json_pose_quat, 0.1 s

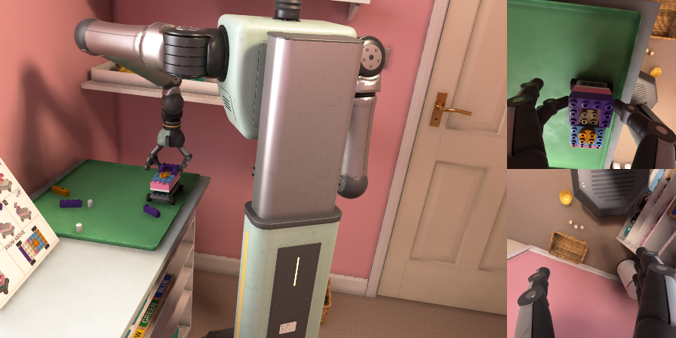R 348 -157 92, 0 0 -100, 0 100 0, 126, tips 0 -75 145, 23 74 147, 0 74 147, -23 74 147. L 449 203 94, 3 0 -100, -43 -90 -2, 57, tips 0 38 138, 23 -78 145, 0 -37 140, -23 -77 145. Base. Camera -959 452 716, 85 -34 -39, -33 -94 9
{"right": {"position": [0.348, -0.157, 0.092], "rotation": [0.001, 0.000, -1.000, 0.000], "gripper": 0.126, "thumb": [0.000, -0.075, 0.145], "index": [0.023, 0.074, 0.147], "middle": [0.000, 0.074, 0.147], "ring": [-0.023, 0.074, 0.147]}, "left": {"position": [0.449, 0.203, 0.094], "rotation": [0.005, -0.975, 0.223, -0.015], "gripper": 0.057, "thumb": [0.000, 0.038, 0.138], "index": [0.023, -0.078, 0.145], "middle": [0.000, -0.037, 0.140], "ring": [-0.023, -0.077, 0.145]}, "base": [0.000, 0.000, 0.000]}

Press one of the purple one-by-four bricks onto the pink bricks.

{"right": {"position": [0.348, -0.158, 0.092], "rotation": [0.000, 0.000, -1.000, 0.000]}, "left": {"gripper": 0.042, "thumb": [0.000, 0.015, 0.131], "middle": [0.000, -0.002, 0.128], "ring": [-0.023, -0.078, 0.145]}}
